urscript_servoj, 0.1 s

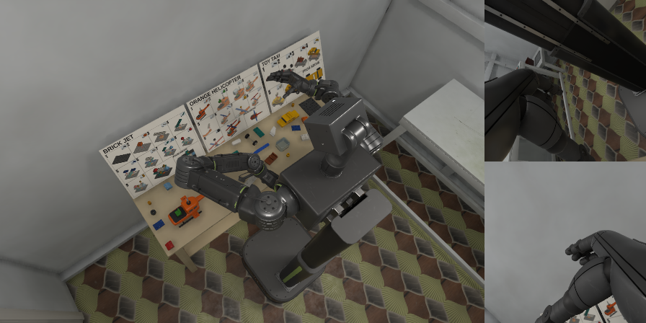R joints 10 29 8 144 65 -51 77, 425 -124 537, 17 99 0, 97 -17 17, 81, tips 13 -10 103, 18 89 104, 3 89 105, -11 90 102, -24 88 86. L joints 81 26 -126 118 111 -38 -104, 233 12 144, 3 -30 -95, 97 23 -5, 60, tips 13 10 103, 13 -89 104, 5 -36 62, -8 -34 56, -18 -33 50. Torso joints 871. Base. Camera -97 464 1404, 36 -29 -89, -60 -80 2
servoj([0.1831, 0.5088, 0.1407, 2.5075, 1.1394, -0.8972, 1.3361]) # right
rq_move(0) # right
set_thumb([0.013, -0.010, 0.103]) # right
set_index([0.018, 0.089, 0.104]) # right
set_middle([0.003, 0.089, 0.105]) # right
set_ring([-0.011, 0.090, 0.102]) # right
set_little([-0.024, 0.088, 0.086]) # right
servoj([1.4102, 0.4510, -2.1914, 2.0514, 1.9338, -0.6629, -1.8170]) # left
rq_move(64) # left
set_thumb([0.013, 0.010, 0.103]) # left
set_index([0.013, -0.089, 0.104]) # left
set_middle([0.005, -0.036, 0.062]) # left
set_ring([-0.008, -0.034, 0.056]) # left
set_little([-0.018, -0.033, 0.050]) # left
set_torso([0.871])
set_base([0.000, 0.000, 0.0000])

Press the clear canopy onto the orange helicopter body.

servoj([0.1866, 0.5094, 0.1395, 2.5048, 1.1388, -0.8985, 1.3373]) # right
servoj([1.4510, 0.4307, -2.2372, 2.2048, 1.5065, -0.4870, -1.0451]) # left
rq_move(65) # left
set_thumb([0.013, 0.010, 0.104]) # left
set_ring([-0.009, -0.034, 0.055]) # left
set_base([0.000, 0.000, 0.0001])
